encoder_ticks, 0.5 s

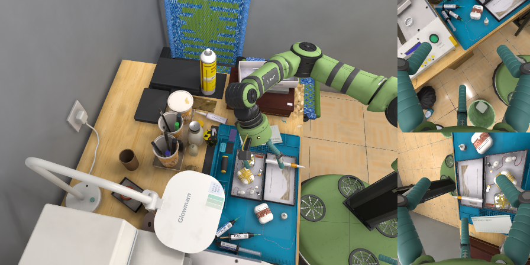R joints 36 79 -22 96 -61 100 -47, 388 -355 180, -5 57 -82, 90 -32 -28, 102. L joints 56 42 -43 132 -102 72 18, 417 11 220, 28 -72 -63, -88 -45 13, 102. Torso joints 623. Camera 712 -207 949, -25 -39 -88, -81 59 -3
2463,2952,1802,3145,1350,3184,1513,102,2685,2527,1563,3552,885,2873,2249,102,623

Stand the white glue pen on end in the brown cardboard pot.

2628,2960,1487,3083,1388,3206,1256,102,2686,2527,1563,3552,886,2873,2249,102,622
